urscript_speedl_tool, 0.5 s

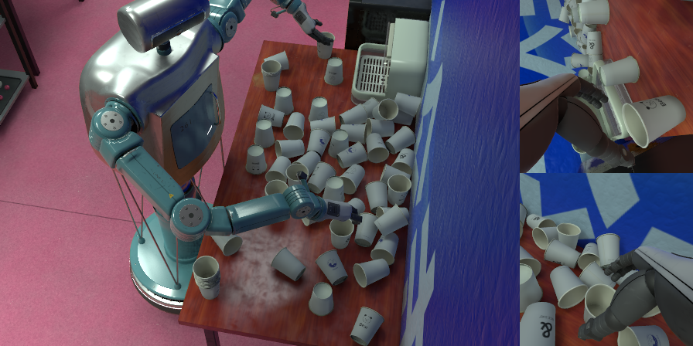R 177 1491 1028, 5 92 39, 99 0 -15, 86, tips 15 -4 124, 22 98 125, 4 97 125. L 191 1498 1840, 74 62 24, -26 -5 96, 86, tips 15 4 125, 21 -97 126, 4 -97 125. Base. Camera 1614, -2 78 62, 100 3 0

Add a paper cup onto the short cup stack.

speedl(in_tool([-0.020, 0.030, 0.012, -0.02, 0.07, 0.12]), a=5) # right
rq_move(27) # right
set_thumb([0.000, 0.000, 0.000]) # right
set_index([0.000, 0.000, 0.000]) # right
set_middle([0.000, 0.000, 0.000]) # right
speedl(in_tool([-0.002, 0.016, 0.018, -0.04, 0.03, -0.03]), a=5) # left
rq_move(25) # left
set_thumb([0.000, 0.000, 0.000]) # left
set_index([0.000, 0.000, 0.000]) # left
set_middle([0.000, 0.000, 0.000]) # left
set_base([0.000, 0.000, 0.000])
